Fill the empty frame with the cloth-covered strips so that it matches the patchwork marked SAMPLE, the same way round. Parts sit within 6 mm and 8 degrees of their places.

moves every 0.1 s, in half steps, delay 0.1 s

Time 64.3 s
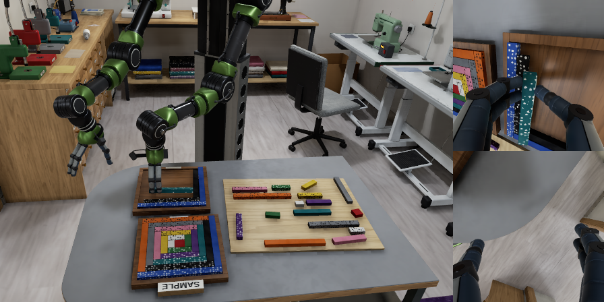C531 R390683515493598481438481424126t500425646i512574647m488574647e407607594 L449691498504594465489535593015t500517645i512484647m488484647e498626573

L491526502499498496500
L491534502
L496530501
L509520498499500498500
L516510495
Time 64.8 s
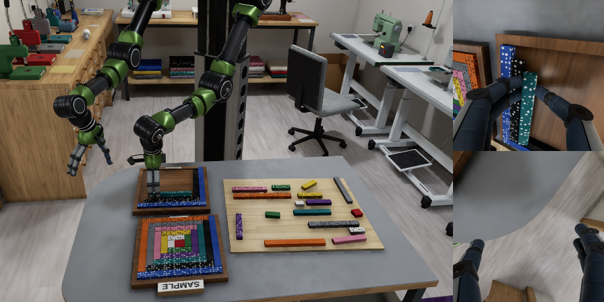C531 R390683515493598481438481424126t500425646i512574647m488574647e407607594 L448696498506594465489535593015t500517645i512484647m488484647e496625572

L519504496
L512500499t500492497m500509496
L505498504
L499498506
hold
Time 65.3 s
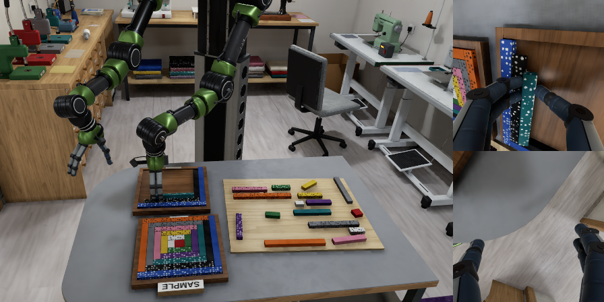C531 R390683515493598481438481424126t500425646i512574647m488574647e407607594 L450697497506593465489536593015t500517645i512484647m488485646e497625572

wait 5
L502498503
hold
hold
hold
Lt500494498i500505498m500506498
Lt500498499i500502499m500502499
